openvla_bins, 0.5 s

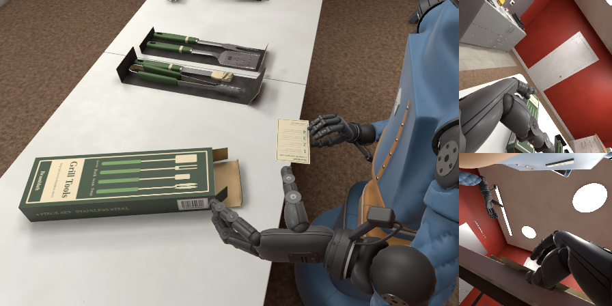R 257 -40 1069, -93 36 -11, -14 -60 -79, 24, tips 17 27 124, 25 67 124, 6 67 124, -14 67 121. L 35 59 538, -39 -66 64, 88 -46 7, 96, tips 17 13 122, 29 -106 124, 6 -107 125, -18 -107 121. Camera 800, 0 -64 -77

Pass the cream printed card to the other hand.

104 128 128 130 127 127 24 129 136 126 128 123 127 128 124 127 128 125 128 128 128 128 128 128 128 255 128 128 128 128 128 128 128 128 128 128 128 128
